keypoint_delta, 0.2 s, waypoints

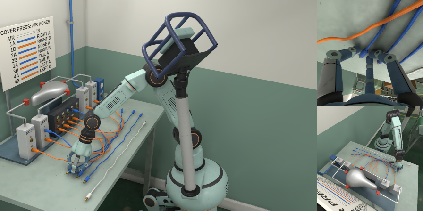R -297 906 1086, -26 93 -28, 80 5 -59, 16, tips 0 -34 146, 4 3 144, -9 4 147. Base. Camera 919, 4 44 90, 100 -10 0

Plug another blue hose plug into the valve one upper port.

R499502500497500503505501497t500501501i510505507m502500499 B500500500
